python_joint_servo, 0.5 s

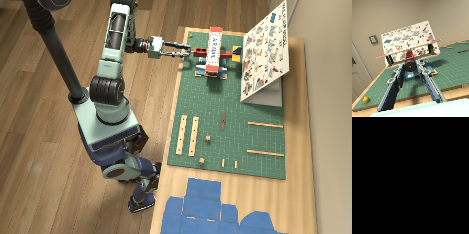R joints -53 61 7 111 -89 96 -7, 469 197 953, 82 -57 0, -57 -82 -1, 35. Torso joints 378. Base. Camera -35 -756 2176, 21 45 -87, 90 -44 -1
arm.servo_j([-0.930, 1.073, 0.122, 1.936, -1.559, 1.676, -0.126])
arm.gripper.move(0.035)
torso.move(0.378)
base.move(0.000, 0.000, 0.000)

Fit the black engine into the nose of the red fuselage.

arm.servo_j([-0.915, 1.071, 0.107, 1.938, -1.580, 1.659, -0.128])
arm.gripper.move(0.025)
